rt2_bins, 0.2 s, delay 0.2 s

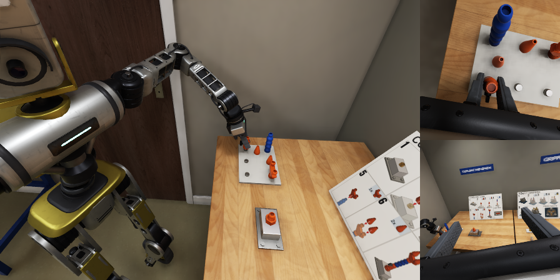R 236 -291 507, 82 56 -10, 57 -82 9, 110. L 371 471 49, 39 15 -91, 36 -93 0, 23. Base. Camera 555 -197 624, -36 68 -64, 89 46 -1

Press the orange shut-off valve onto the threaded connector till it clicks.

0 128 128 128 128 128 128 0 144 98 139 128 128 128 254 128 128 128
